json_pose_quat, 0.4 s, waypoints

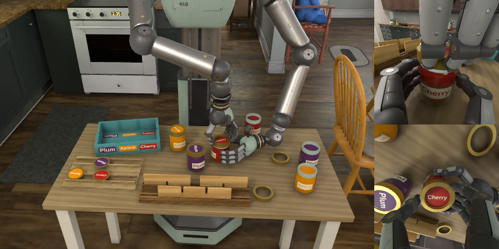R 419 109 903, -1 3 -100, -55 83 3, 64, tips 0 -39 144, 23 35 146, 0 42 147, -23 36 147. L 420 112 846, 33 -94 -8, -94 -34 1, 63, tips 0 42 145, 23 -38 147, 0 -39 147, -23 -39 147. Base. Camera 1536 79 1703, -83 -8 -55, -8 100 -2
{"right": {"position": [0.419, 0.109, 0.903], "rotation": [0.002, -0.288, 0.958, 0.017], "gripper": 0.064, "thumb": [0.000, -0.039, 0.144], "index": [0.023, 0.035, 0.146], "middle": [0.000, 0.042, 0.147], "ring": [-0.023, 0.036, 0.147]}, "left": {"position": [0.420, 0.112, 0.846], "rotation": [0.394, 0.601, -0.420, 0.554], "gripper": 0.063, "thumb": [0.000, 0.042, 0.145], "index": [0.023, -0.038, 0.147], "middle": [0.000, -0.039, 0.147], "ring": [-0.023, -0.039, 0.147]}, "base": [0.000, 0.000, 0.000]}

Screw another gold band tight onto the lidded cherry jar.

{"right": {"position": [0.416, 0.110, 0.901], "rotation": [0.009, 0.134, 0.991, 0.016], "gripper": 0.049, "thumb": [0.000, -0.003, 0.133], "index": [0.023, 0.015, 0.142], "middle": [0.000, 0.016, 0.143], "ring": [-0.023, 0.016, 0.143]}, "left": {"position": [0.420, 0.113, 0.846], "rotation": [0.394, 0.603, -0.419, 0.553], "gripper": 0.048, "thumb": [0.000, 0.005, 0.134], "index": [0.023, -0.015, 0.143], "middle": [0.000, -0.017, 0.143], "ring": [-0.023, -0.017, 0.143]}}
